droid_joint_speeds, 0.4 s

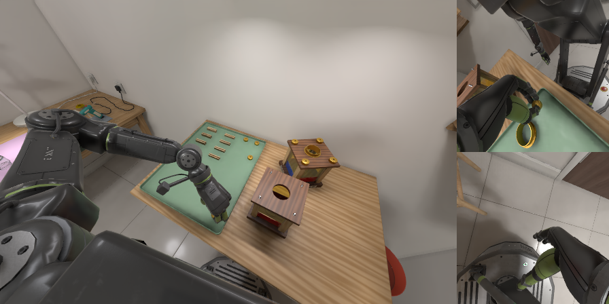R joints -35 14 -5 42 -93 8 -132, -63 -311 445, 37 52 -77, -37 -67 -64, 96, tips 15 -12 123, 21 106 124, 4 106 125, -13 107 122, -28 104 102. L joints 86 57 -111 128 106 -49 -60, 257 130 904, -1 0 -100, 46 89 0, 10, tips 15 -35 123, 24 -59 124, 6 -61 124, -10 -42 57, -22 -41 52. Torso joints 456. Base. Head 19 48. Camera 94 26 1423, 63 22 -74, 32 -95 0

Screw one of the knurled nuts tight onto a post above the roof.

[0.00, 0.00, 0.00, 0.00, 0.01, 0.00, -0.01, 0.00, 0.000, 0.000, 0.000, 0.000, 0.000, 0.000, 0.000, 0.000, 0.000, 0.000, 0.000, 0.000, 0.000, 0.000, 0.000, 0.29, 0.03, 0.04, 0.14, -0.20, 0.21, 0.98, 0.99, 0.000, 0.000, 0.000, 0.000, 0.000, 0.000, 0.000, 0.000, 0.000, -0.001, -0.002, -0.002, 0.000, 0.000, 0.000, 0.000, 0.000, 0.000, 0.000, 0.00, 0.00]
